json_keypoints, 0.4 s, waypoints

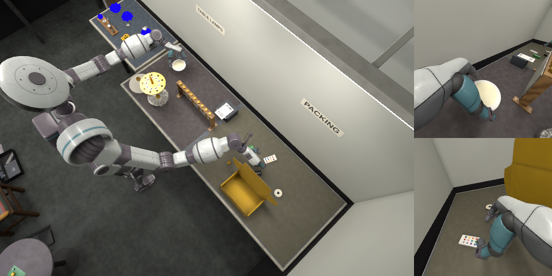R 735 -747 110, 59 -25 -77, -38 -92 1, 34, tips 23 21 139, 23 96 141, 9 54 93. L 786 170 116, -30 -54 -79, -87 50 -1, 67, tips 24 2 154, 21 -115 155, 9 -56 79. Base. Camera 195 -884 1711, 21 28 -94, 76 -65 -2
{"right": {"points": [664.5, -717.1, 202.7, 745.2, -722.0, 110.0, 724.5, -772.0, 110.4], "thumb": [23.0, 20.6, 139.2], "index": [23.2, 95.7, 140.6], "middle": [8.6, 54.5, 93.0]}, "left": {"points": [822.2, 234.2, 211.0, 748.5, 191.4, 115.8, 824.3, 147.8, 116.9], "thumb": [23.9, 2.3, 153.8], "index": [20.6, -115.5, 155.1], "middle": [8.7, -55.7, 78.8]}, "base": [0.0, 0.0, 0.000]}

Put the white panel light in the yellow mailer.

{"right": {"points": [695.6, -733.0, 154.8, 776.4, -737.6, 62.0, 755.6, -788.0, 62.5], "thumb": [22.9, 20.4, 139.2], "index": [23.4, 95.9, 140.1], "middle": [8.7, 54.7, 92.8]}, "left": {"points": [822.4, 234.0, 210.8, 755.0, 187.6, 115.7, 818.1, 151.3, 116.6], "thumb": [22.9, -8.7, 154.8], "index": [21.2, -105.1, 156.3], "middle": [8.7, -55.7, 78.7]}}
